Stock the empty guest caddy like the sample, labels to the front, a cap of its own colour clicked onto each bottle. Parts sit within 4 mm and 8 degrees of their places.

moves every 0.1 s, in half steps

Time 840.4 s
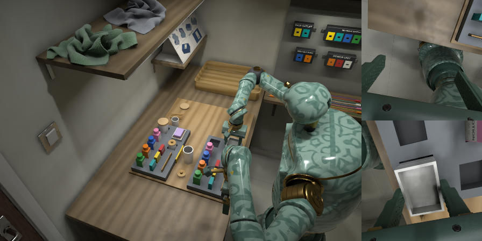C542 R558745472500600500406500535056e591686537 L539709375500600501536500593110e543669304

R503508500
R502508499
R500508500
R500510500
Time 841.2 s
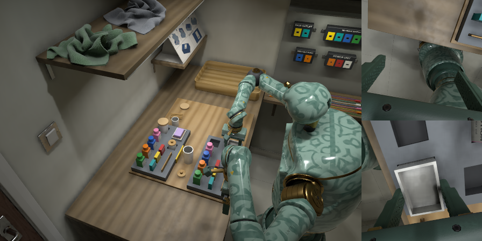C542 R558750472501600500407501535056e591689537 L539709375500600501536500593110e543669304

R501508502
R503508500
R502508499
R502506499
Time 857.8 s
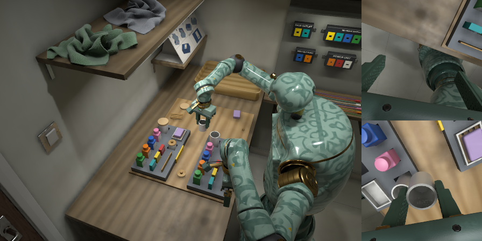C542 R521722484499600500419500559041e564671541 L538709382500600500524500597110e552669312

R584504403e470510465
R583510404e462520455
R578532409
R572558418
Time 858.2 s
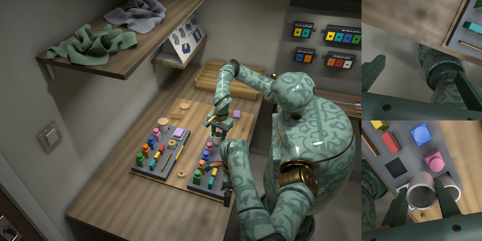C542 R540725462500600500419500559041e557675532 L538709382500600500524500597110e552669312

R557574436
R541580455
R522566475
R509546492498498501500
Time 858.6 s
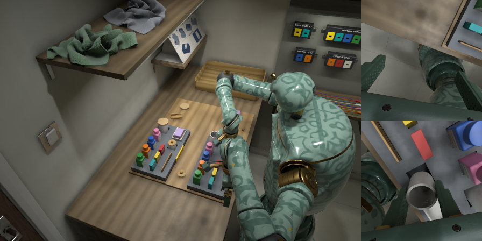C542 R549741452500600500419500559041e551685524 L538709382500600500524500597110e552669312

R503524498
hold
hold
hold
R501500502
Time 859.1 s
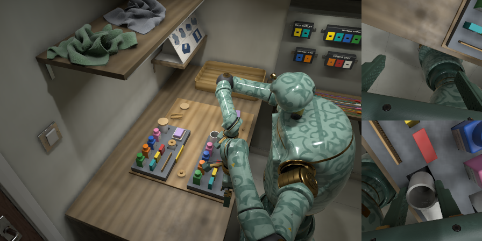C542 R549744452500600500419500558041e551687524 L538709382500600501524500597110e552669312

R501504502502500499500
R501508502
R500508500
R500508500
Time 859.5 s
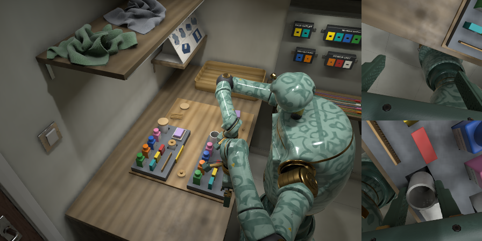C542 R549746452501600500419500558041e551688524 L538709382500600501524500597110e552669312

R502510499
R503510501
R503510501
R500510500
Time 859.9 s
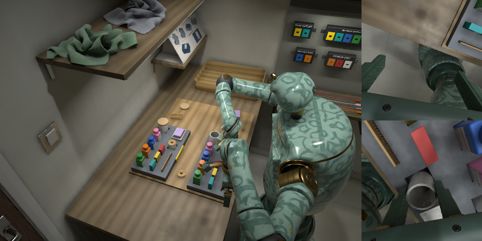C542 R550748452501600500419500559041e551689524 L538709382500600501524500597110e552669312

R500510500
R500510500
R503510501
R503510501
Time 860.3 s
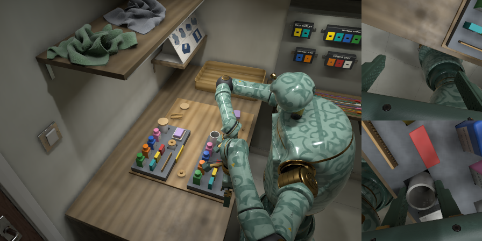C542 R549751452501600500419500558041e551690524 L538709382500600501524500597110e552669312

R502510499
R500508500
hold
hold
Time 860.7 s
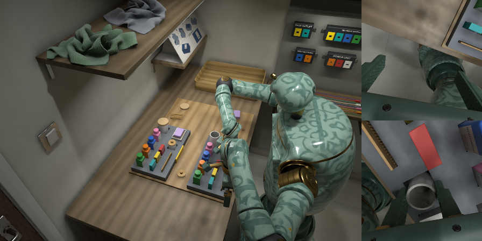C542 R549752452501600500419500559041e551692524 L538709382500600501524500597110e552669312

R500498500
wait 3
R502500499500500500511
hold
hold
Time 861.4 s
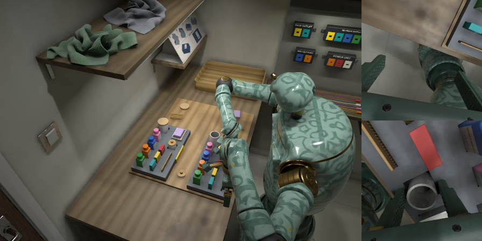C542 R549752452501600500419500559052e551691524 L538709382500600501524500597110e552669312

hold
R501490502
R498472501
R490446499500500500497
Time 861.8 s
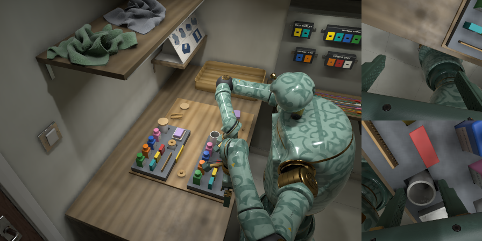C542 R549748452501600500419500559052e551690524 L538709382500600500524500597110e552669312

R473420493
R451410488500500500495
R427418483
R406440479500500500495
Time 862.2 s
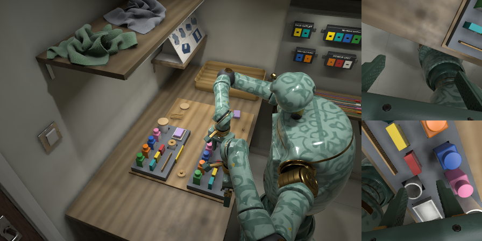C542 R537730449501600500419501558041e550678521 L538709382500600500524500597110e552669312

R392468476
R386492473501500502496
R384508474
R387522474499500503496
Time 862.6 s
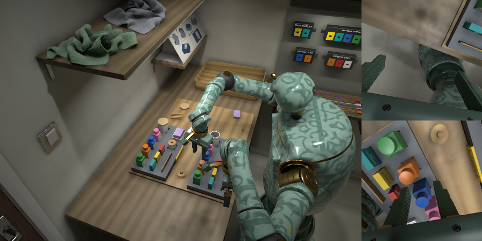C542 R512729443501600500419501559033e547674508 L538709382500600500524500597110e552669312

R395546476
R412568481
R435582485502500503500
R460578491
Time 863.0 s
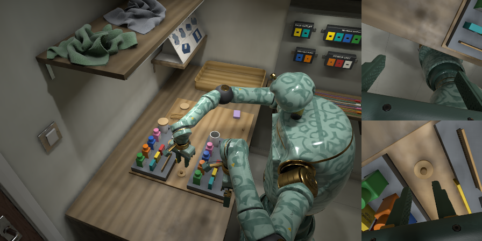C542 R495743439501600500419501559033e544683493 L538709382500600500524500597110e552669312

R484560496
R497540499
hold
R500506500
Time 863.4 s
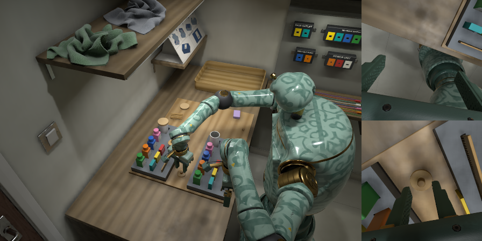C542 R494750439500600500419500559033e544688491 L538709382500600500524500597110e552669312

hold
hold
R502508499
R502516499
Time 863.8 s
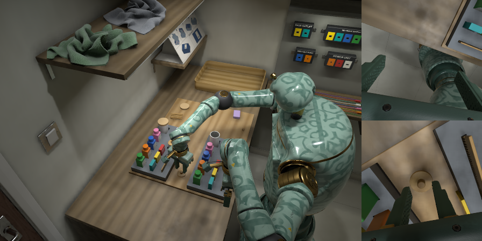C542 R494751438500600500419500559033e544689490 L538709382500600501524500597110e552669312

R502522499
R502524499
R500520500498500501500
R500512500
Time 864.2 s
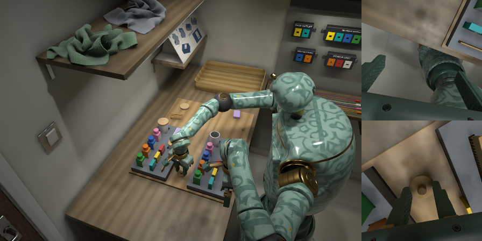C542 R494756438500600499419500559033e544692490 L538709382500600501524500597110e552669312

R501506502
R502502499500500500477
hold
hold
